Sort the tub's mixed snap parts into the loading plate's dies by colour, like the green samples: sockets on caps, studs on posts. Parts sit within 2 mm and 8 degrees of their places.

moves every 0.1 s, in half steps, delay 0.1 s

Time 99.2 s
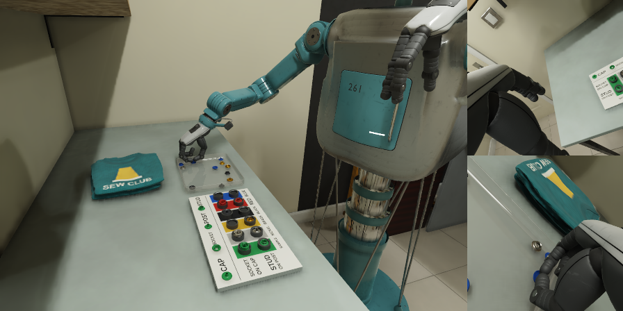C524 R465604472497600499408497462000t517536606i519552608m507544572e532555541 L568520359500600500583500556096t515512623i521394624m504394625e634506327

R518456458498492501500m500500497e483494488
R529468431500488500500m500500497
R537484412500486500500
R541492403500486500500
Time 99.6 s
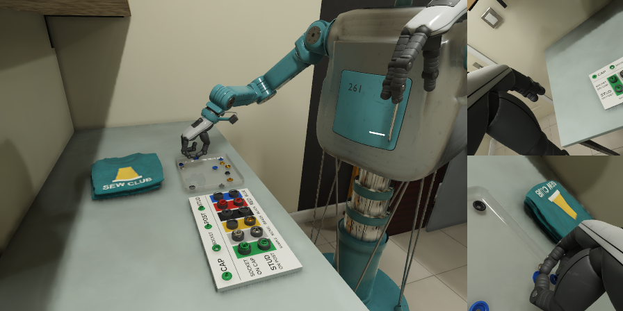C524 R470598459497600498411496455000t517536606i519551608m507544569e529557535 L568520359500600500583500556096t515512623i521394624m504394625e634506327

R542496402500484500500
R542498402500482500500
R541498403500482500500
R541498403500482500500
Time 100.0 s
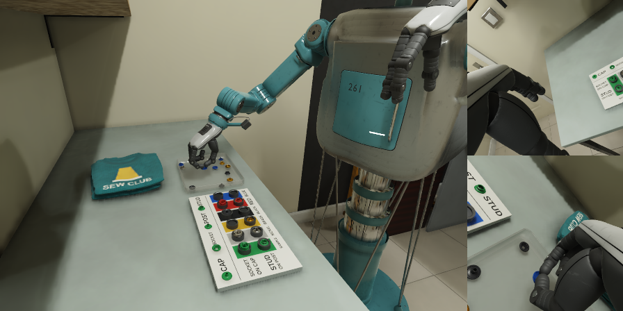C524 R479597439497600498417497445000t517536606i519551608m507544569e527563520 L568520359500600500583500556096t515512623i521394624m504394625e634506327

R539498405500484500500
R535498413500484500500
R533500423498482501500
R525506439498484501500
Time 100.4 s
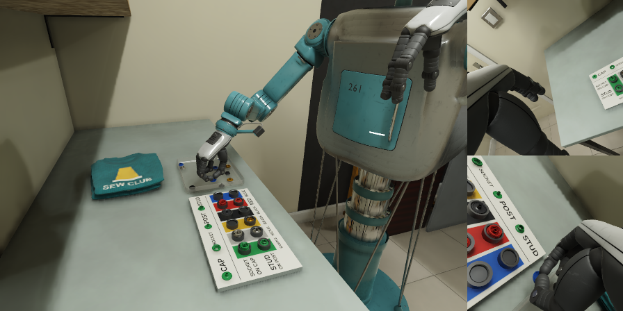C524 R487597420497600498424496435000t517536606i519551608m507544568e527565506 L568520359500600500583500556096t515512623i521394624m504394625e634506327

R519512457499486498500
R511516476499486498500
R503514490500488500500
R500510500500492500500
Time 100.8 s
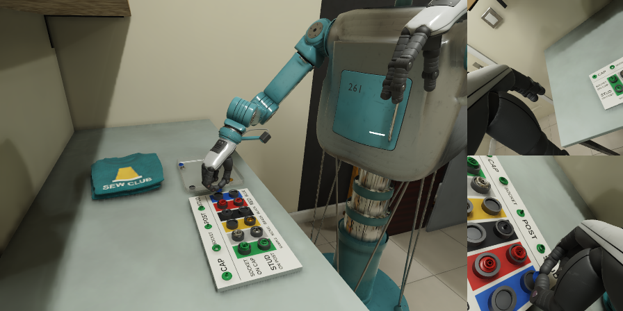C524 R490600414497600498431497428000t517536606i519551608m507544568e527565502 L568520359500600500583500556096t515512623i521394624m504394625e634506327

hold
hold
hold
R500506500
R499510498
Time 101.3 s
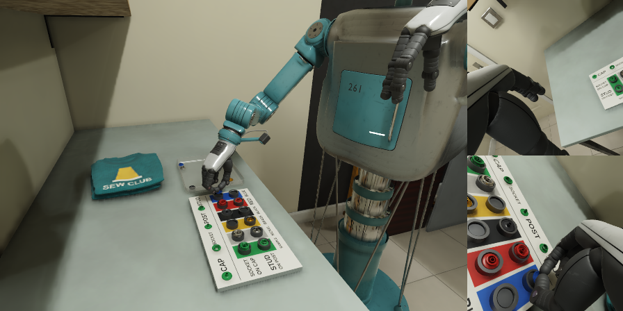C524 R490600414498600497432496427000t517536606i519551608m507544568e527565503 L568520359500600500583500556096t515512623i521394624m504394625e634506327

R499512498
R500510500
hold
R500502500
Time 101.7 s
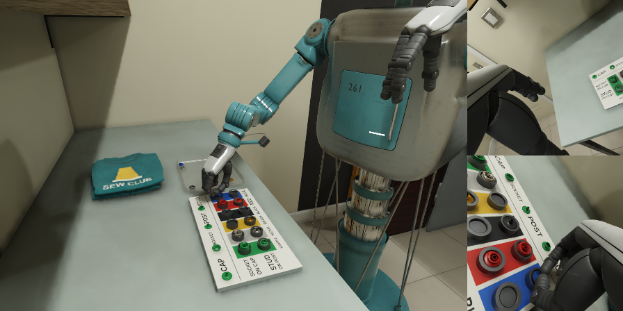C524 R489602414498600498432497427000t517536606i519551608m507544568e527566502 L568520359500600500583500556096t515512623i521394624m504394625e634506327

hold
hold
Ri500498499
Rt500501500i500499500
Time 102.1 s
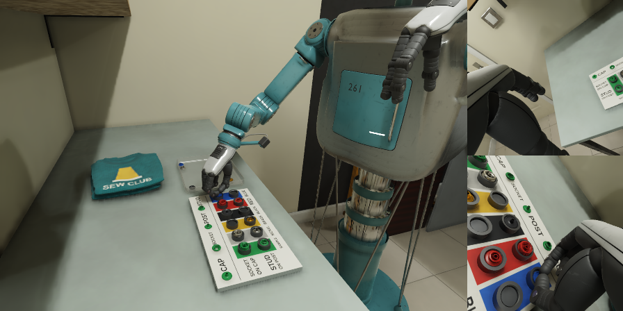C524 R489603414498600498432497427000t517536606i519551608m507544568e527566502 L568520359500600500583500556096t515512623i521394624m504394625e634506327

Rt500499500i500501500
Rt500498500i500502500
Rt500497500i500503500
Rt500494500i499510500m500500502
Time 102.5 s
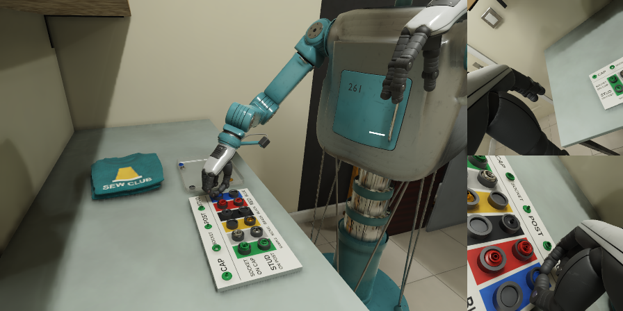C524 R489603414498600498432497427000t517535606i519553608m507544568e527566502 L568520359500600500583500556096t515512623i521394624m504394625e634506327

Rt500490501i498513499
Rt500493501m500500502
Rt500498500m500500504
hold
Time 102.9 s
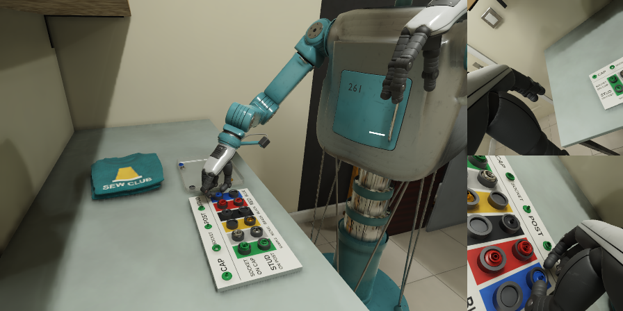C524 R489603414498600498432497427013t517526607i517565608m507544571e527566502 L568520359500600500583500556096t515512623i521394624m504394625e634506327

R500498500
R500488503500498500500
R498480514500494500500
R494480543499484498500e482480551
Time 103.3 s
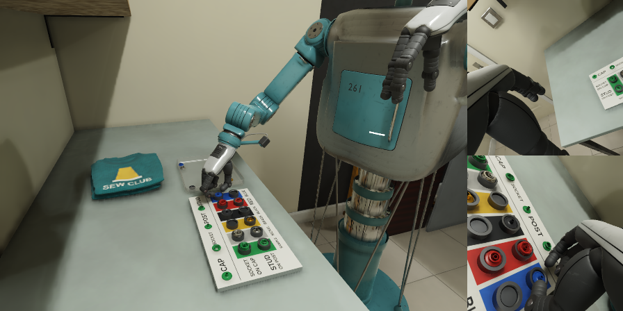C524 R489601414497600497433496426012t517527607i517566608m507544574e526565504 L568520359500600500583500556096t515512623i521394624m504394625e634506327

R491484572499476496500e478472584
R488490594499468496500
R488496607498464494500
R486498611498462494500
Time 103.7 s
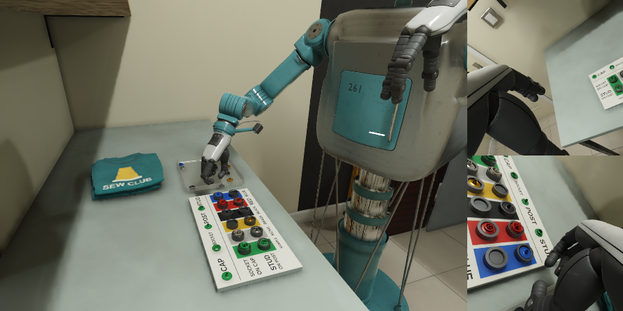C524 R488598430500600497448497415012t517527607i517566608m507544574e523558524 L568520359500600500583500556096t515512623i521394624m504394625e634507327

R486498611498462494500
R487498602498460494500
R488498591498460494500
R491504572498462494500
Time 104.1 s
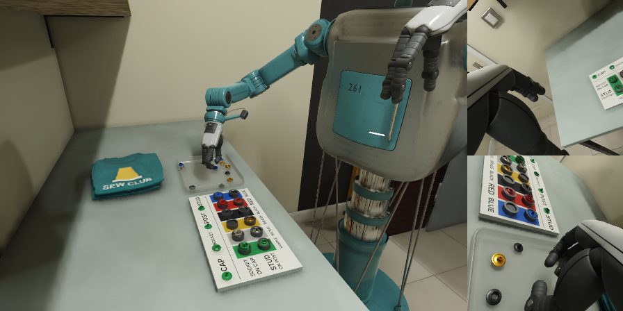C524 R485598452505600496474497404012t517527607i517566608m507544574e522545541 L568520359500600500583500556096t515512623i521394624m504394625e634507327

R494512553498464494500
R495516529499468496500
R497514510499472496500
R500510500500482497500
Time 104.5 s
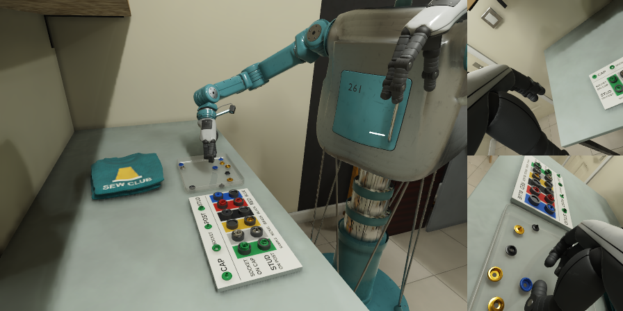C524 R484600462509599496498496400012t517527607i517566608m507544574e522544541 L568520359500600500583500556096t515512623i521394624m504394625e634507327

hold
hold
hold
R504508502
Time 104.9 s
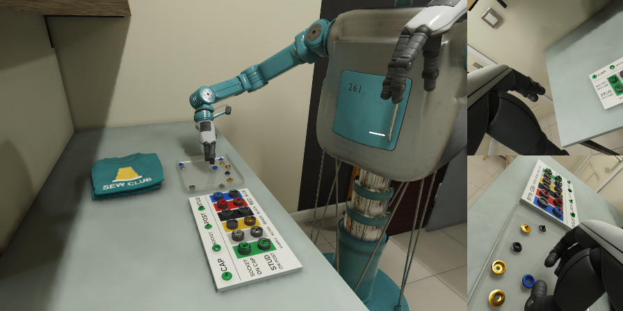C524 R484601462510599497503496400012t517527607i517566608m507544574e521545540 L568520359500600500583500556096t515512623i521394624m504394625e634507327

R507518502
R507528502
R506532501
R503526500
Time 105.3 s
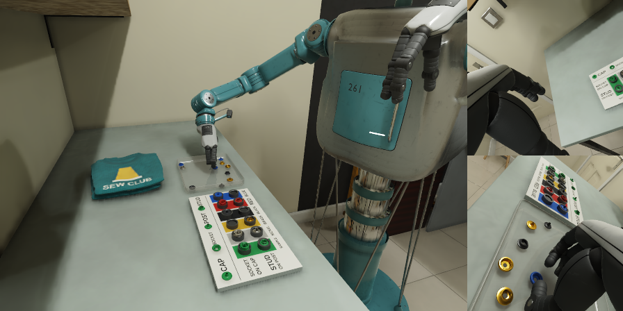C524 R485606462510599497503496400012t517527607i517566608m507544574e522547540 L568520359500600500583500556096t515512623i521394624m504394625e634507327

R501516502
R500508500
hold
R500502500
hold
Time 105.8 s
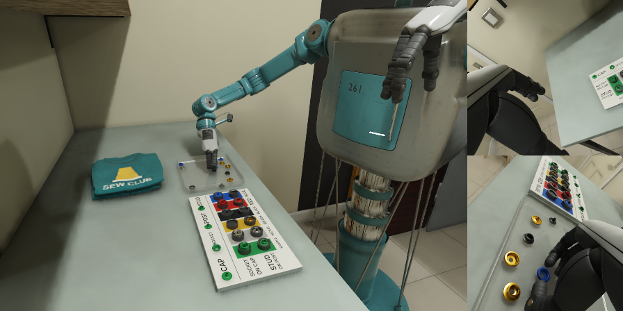C524 R485608463510599497503497400012t517527606i517566608m507544574e523548540 L568520359500600500583500556096t515512623i521394624m504394625e634507327

Rt500503500i500497500
Rt500505500i500495500
hold
Ri500495500
Ri500495500
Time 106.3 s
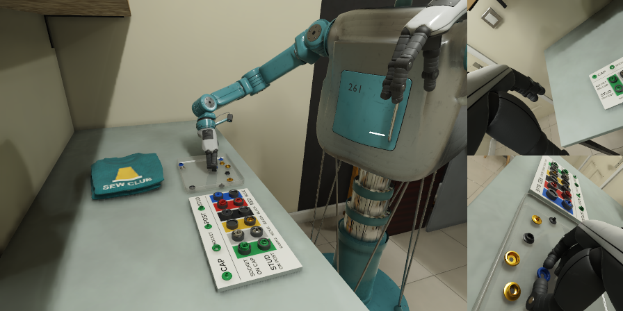C524 R485608463510599497503497400006t517531606i518561608m507544574e523547540 L568520359500600500583500556096t515512623i521394624m504394625e634507327

Rt500502500i500495500
Rt500500499i500499499
Rm500500498
R500500500m500500497
R500488500t501503499i501497499m500500497
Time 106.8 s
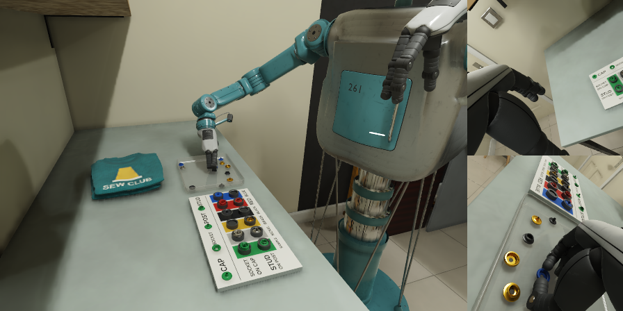C524 R485608463510599497503497400006t517531606i518560608m507544573e523548540 L568520359500600500583500556096t515512623i521394624m504394625e634507327

R501472494m500500497
R502458470500502500500t500502500
R507454441500506497500i500497499m500500498
R508466411500510497500
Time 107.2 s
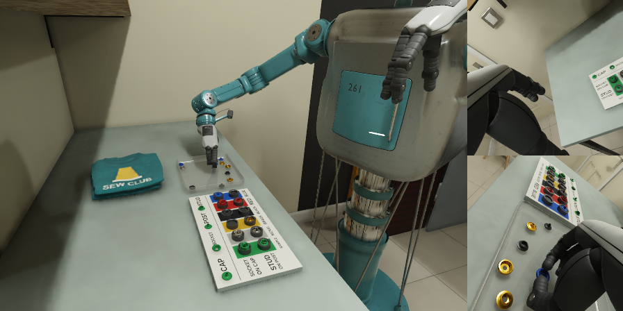C524 R486602459510599497502497400004t518532606i519559608m507544569e521547538 L568520359500600500583500556096t515512623i521394624m504394625e634507327

R510484394500512497500
R513494385499512498500
R512496383499514498500
R511496392499514498500
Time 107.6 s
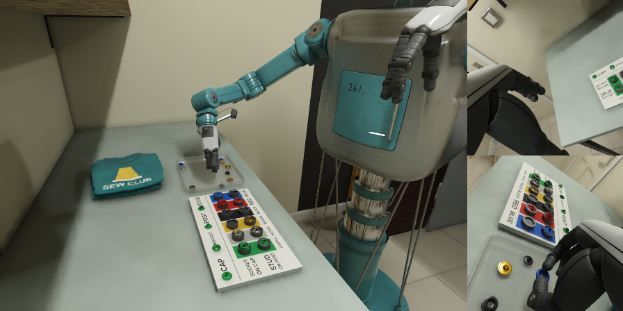C524 R488598436512599496494497400004t518532607i518559608m507544568e517552521 L568520359500600500583500556096t515512623i521394624m504394625e634507327

R508498401499514498500
R508504420499514498500
R507510438499514498500
R504514466499512498500
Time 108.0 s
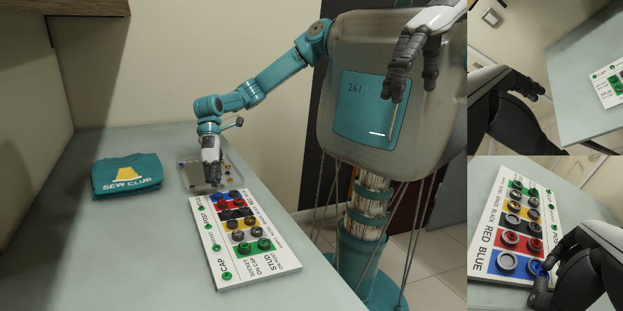C524 R490599417514599494483497401004t518532607i518559608m507544568e516555507 L568520359500600500583500556096t515512623i521394624m504394625e634507327

R500516487499510498500
R500512500
hold
R500500500500500500500
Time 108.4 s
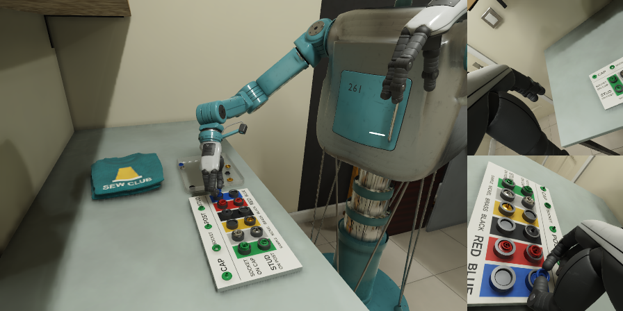C524 R490601414514599493478496403004t518532607i518559608m507544568e517556506 L568520359500600500583500556096t515512623i521394624m504394625e634507327

hold
R500502500
R500506500
R502508499
R502508499
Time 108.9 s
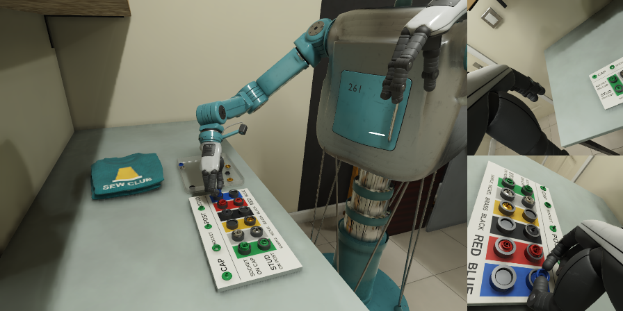C524 R490602414514599493478496403004t518532607i518559608m507544568e518557505 L568520359500600500583500556096t515512623i521394624m504394625e634507327

R500508500
hold
hold
hold
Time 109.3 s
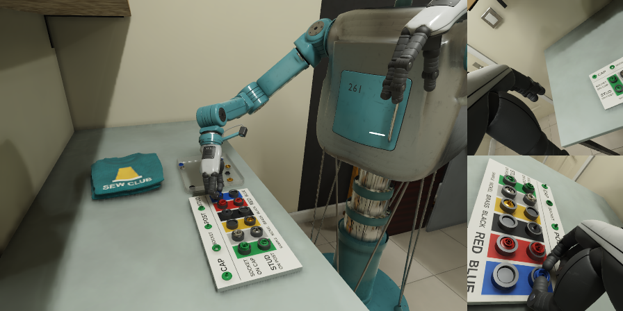C524 R490603414514599493478497403004t518532607i518559608m507544568e518557505 L568520359500600500583500556096t515512623i521394624m504394625e634507327

Ri500499499
Rt500499500i500499500
Ri500501500
Rt500498500i500502500
Rt500497501i500503500
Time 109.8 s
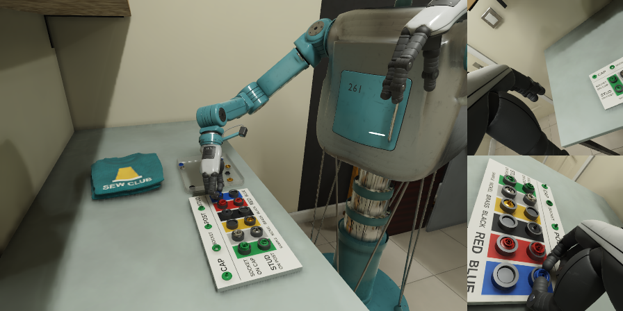C524 R490603414514599493478496403005t518531607i518560608m507544568e518557505 L568520359500600500583500556096t515512623i521394624m504394625e634507327

Rt499495501i499506500m500500502
Rt499497500m500500504
Rt500499499m500500504
Rm499500503
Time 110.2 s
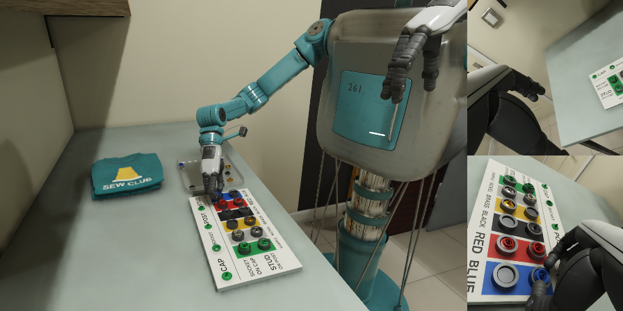C524 R490603414514599493478496403013t517527607i517566608m507544571e518557505 L568520359500600500583500556096t515512623i521394624m504394625e634507327

hold
R500494503m500500501
R501482507m500500501
R507476531501502504500
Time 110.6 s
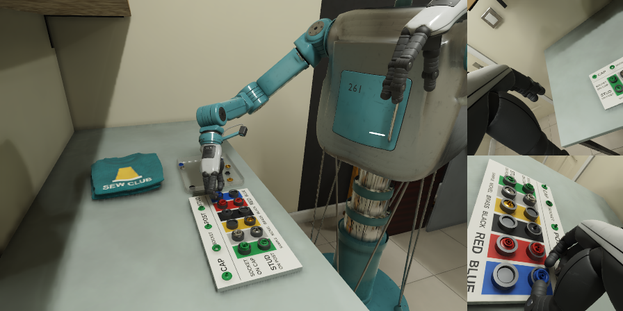C524 R490601415514599493477496403013t517527606i517566608m506543573e518557506 L568520359500600500583500556096t515512623i521394624m504394625e634507327

R516478564502504506500
R521486591503506507500
R522490598503506510500
R522498588503506510500
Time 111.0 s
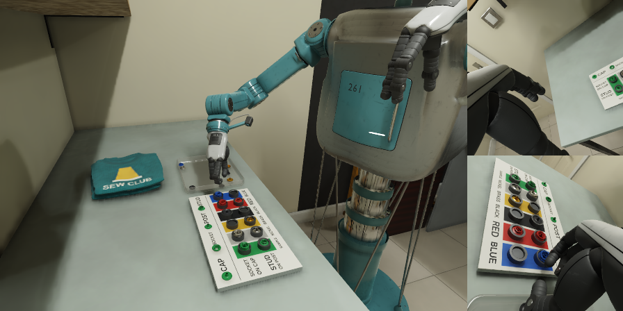C524 R494598431508600494474497404013t517527606i517566608m506543574e520555524 L568520359500600500583500556096t515512623i521394624m504394625e634507327

R517504573503506510500
R512510550503506510500
R506516523503504507500
R502516506502504506500
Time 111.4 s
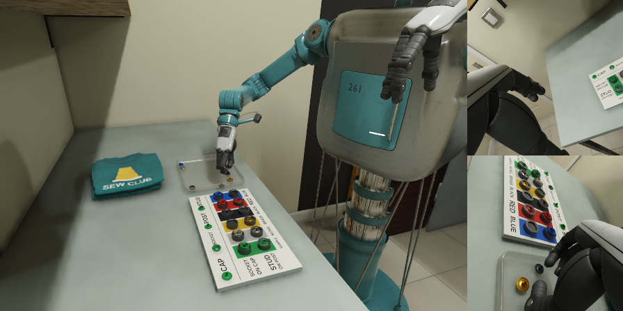C524 R496599442500600496470496405013t517527606i517566608m506543574e524552536 L568520359500600500583500556096t515512623i521394624m504394625e634507327

hold
hold
hold
R506514498t500505500i501494500
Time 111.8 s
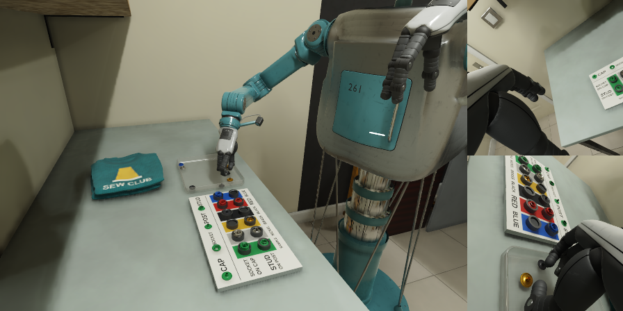C524 R496601442499600496469496405013t517527606i517566608m506543574e524553536 L568520359500600500583500556096t515512623i521394624m504394625e634507327

R512526496
R510530497
R504524499t500502500
Rt500499500i500499499
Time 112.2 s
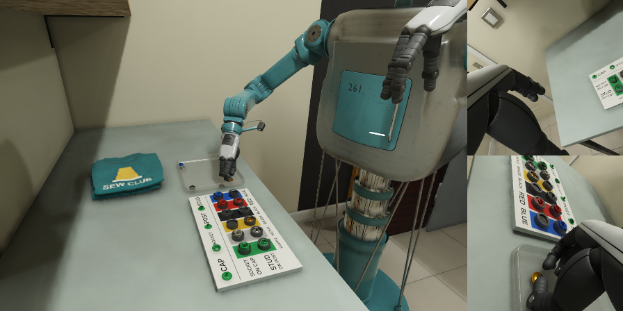C524 R498606442499600497469496405005t518532607i518561608m506543574e526555535 L568520359500600500583500556096t515512623i521394624m504394625e634507327

R500504500t500499499i500498499m500500499
Rt500501500i500500499m500500501
Rt500501499i500499499m500501500
Rt500502500i500498500m500500501
Rt500504500i500496501
Ri500496501
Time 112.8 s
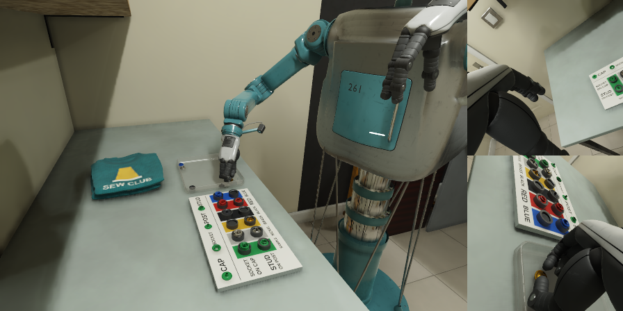C524 R498606442499600497469496405003t518533606i518559607m506544574e526555535 L568520359500600500583500556096t515512623i521394624m504394625e634507327

Rt500503500i501495500
Rt500502500i501495499
Rt500502500i501495499
Rt500503500i500497500
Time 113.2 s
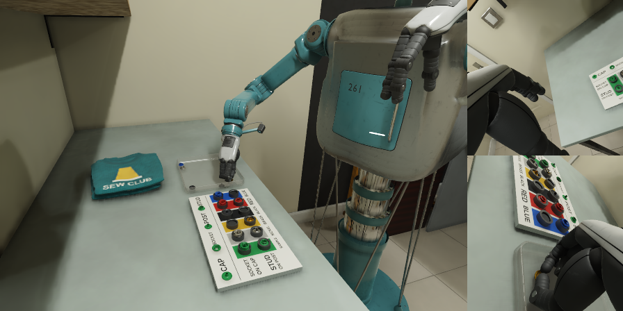C524 R498606442499600497469496405000t518537606i519553608m506543574e526555535 L568520359500600500583500556096t515512623i521394624m504394625e634507327

Rt500499500i499500500
R500498500t500500499i500499499m500500498
R500488500m500500497
R501474494t500502499i500497499m500500497
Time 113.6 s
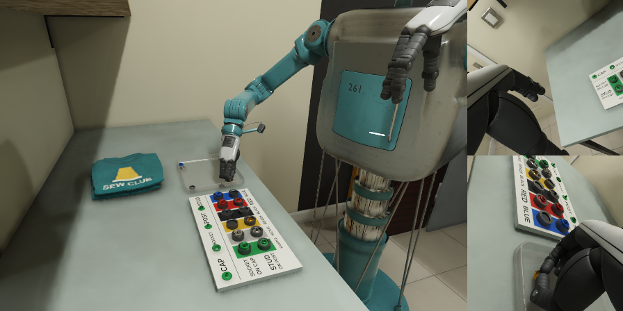C524 R498606442499600497469496405000t517537606i519553608m506543573e526555535 L568520359500600500583500556096t515512623i521394624m504394625e634507327

R500462472m500500497
R502456445m500500497
R502470416
R502486396
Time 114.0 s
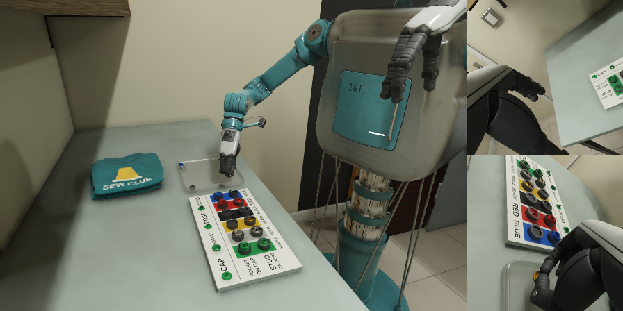C524 R498598434499600496469496405000t517536606i519552608m506543569e523557526 L568520359500600500583500556096t515512623i521394624m504394625e634507327

R504496387
R504496387
R503496388500500500500
R502496391
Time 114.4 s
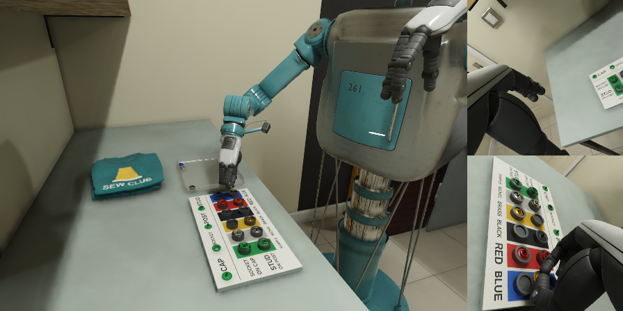C524 R499597410499600497469497405000t517536606i519552608m506543569e521560502 L568520359500600500583500556096t515512623i521394624m504394625e634507327

R503496395
R503498405
R503504426
R502512445
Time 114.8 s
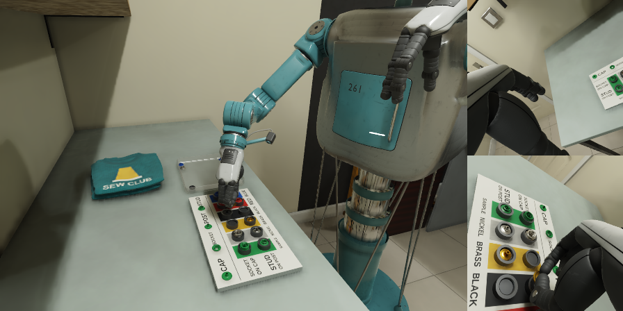C524 R499597389499600497469497405000t517536606i519552608m506543569e522558482 L568520359500600500583500556096t515512623i521394624m504394625e634506327

R501516469
R500516487
hold
hold
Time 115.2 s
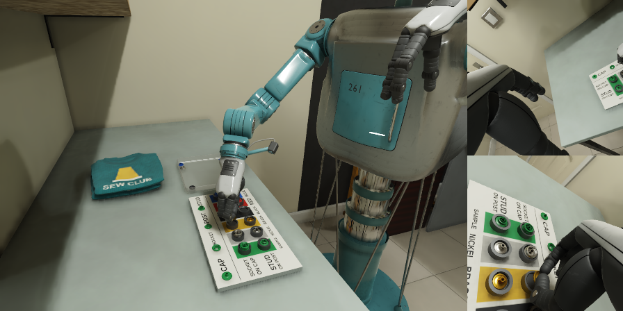C524 R499600384499600497469497405000t517536606i519552608m506543569e524557478 L568520359500600500583500556096t515512623i521394624m504394625e634507327

hold
R498506501
R498512501
R500514500
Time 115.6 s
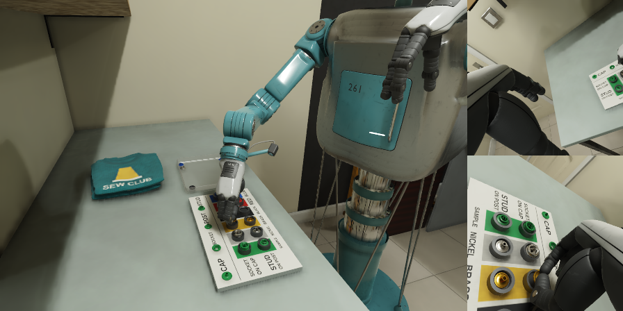C524 R499601384499600497469497405000t517536606i519552608m506543569e524558478 L568520359500600500583500556096t515512623i521394624m504394625e634507327

R500510500
R500506500
hold
hold
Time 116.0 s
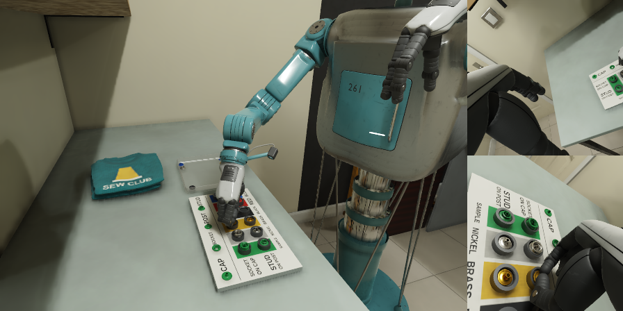C524 R499603384499600497469497405000t517536606i519552608m506543569e524558478 L568520359500600500583500556096t515512623i521394624m504394625e634507327

Ri500498499
Rt500501500i500499500
Rt500499500i500501500
Rt500498500
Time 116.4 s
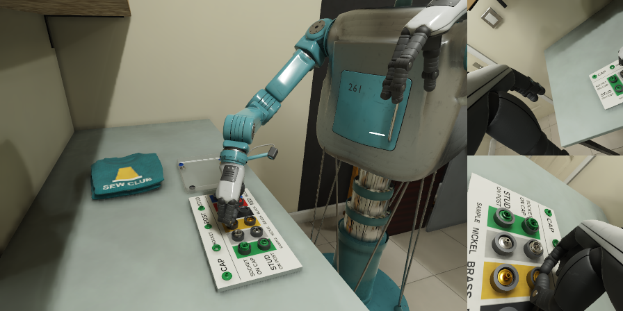C524 R499603384499600497469497405000t517536607i519552608m506543569e524558478 L568520359500600500583500556096t515512623i521394624m504394625e634507327

Rt500497500i500503500
Rt500494500i499509500m500500502
Rt500497500i499508500
Rt501500500m500500502
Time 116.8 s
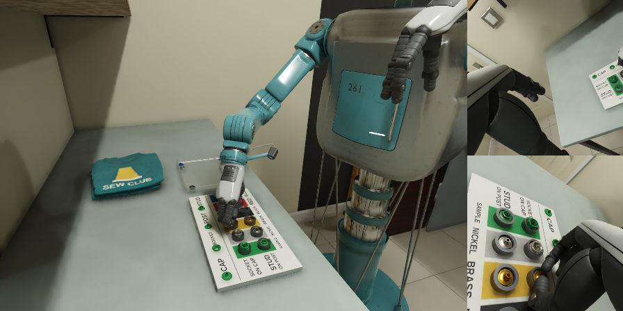C524 R499603384499600497469497405005t517532606i518560608m506543570e524558478 L568520359500600500583500556096t515512623i521394624m504394625e634507327

R500498500t500501500m500500502
R498492501t500501500m500500502
R498484504500502500500m500500502
R496480524500510500500m500500502
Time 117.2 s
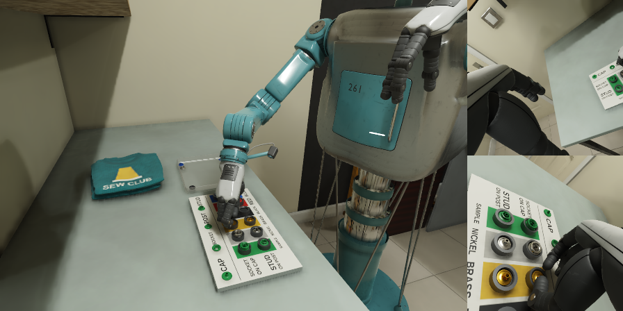C524 R499601384499600497469497405004t518533606i518561608m506543573e524558478 L568520359500600500583500556096t515512623i521394624m504394625e634507327

R492482545500520500500
R490488567500528500500e496516562
R488494581500532500500
R486498588500534500500
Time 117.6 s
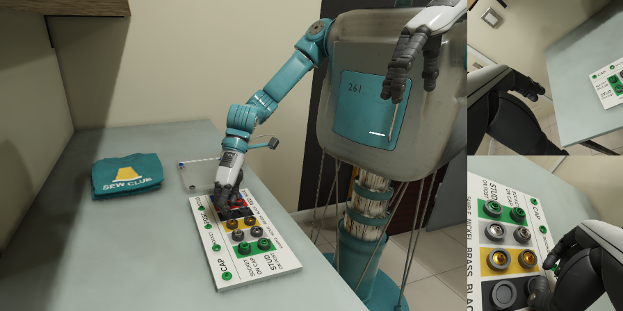C524 R497598397498600497452496412004t518533606i518561608m506543574e523561490 L568520359500600500583500556096t515512623i521394624m504394625e634506327

R486498588502534499500
R486498588502536499500
R486500588502536499500
R486500585500538500500
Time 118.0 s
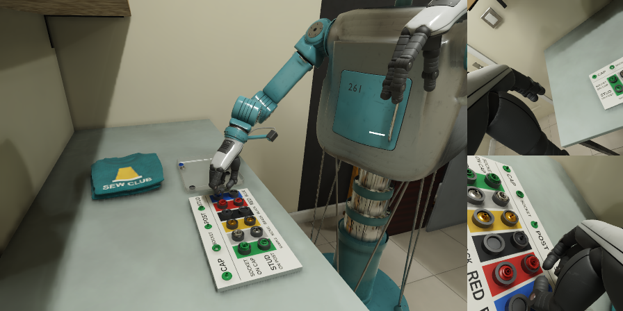C524 R494598416498600497431497428004t518533606i518561608m506543574e526565505 L568520359500600500583500556096t515512623i521394624m504394625e634506327

R487498582501538502500
R489498573503536500500
R491502559502534499500
R492510545500534500500
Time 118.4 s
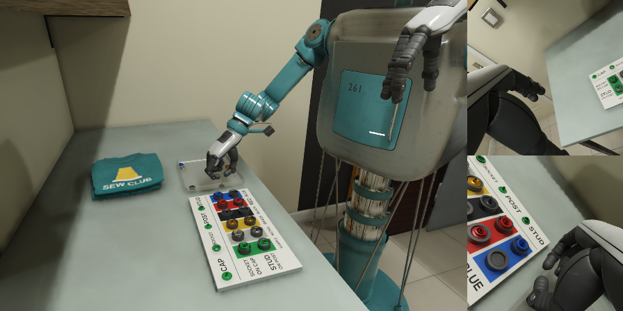C524 R492597431497600498415497448004t518533606i518561608m506543574e530567514 L568520359500600500583500556096t515512623i521394624m504394625e634506327

R494516531500532500500
R500516516502530499500
R499512506503526500500
R500506500501516502500
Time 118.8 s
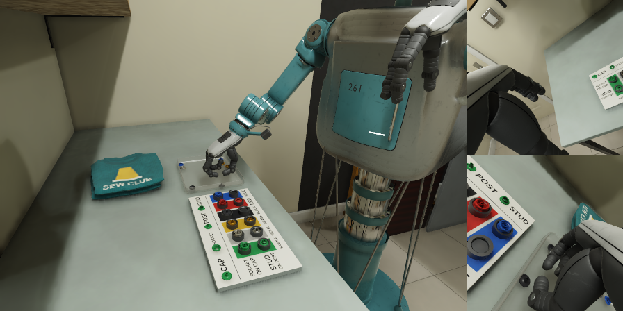C524 R491600435497600499405497468004t518533606i518561608m506543574e534569513 L568520359500600500583500556096t515512623i521394624m504394625e634506327

hold
hold
hold
Rt500497500i500503500
R500496500t499492500i499508499
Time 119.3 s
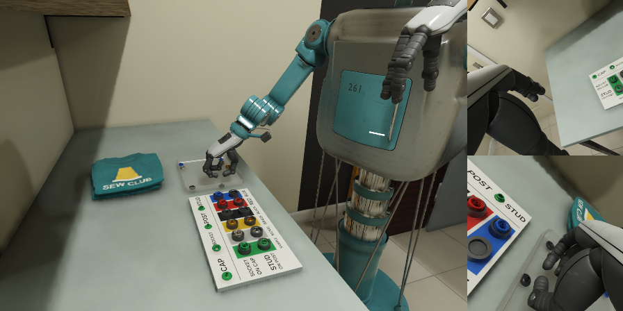C524 R491600435496600499405496471005t518532606i518562608m506543574e534570512 L568520359500600500583500556096t515512623i521394624m504394625e634506327

R500490500502496499500t499487500i498513499
R497484500502490496500t498484503i497516502
R493480501502486496500t497485510i498517511
R486478501503482495500t498485515i499516517
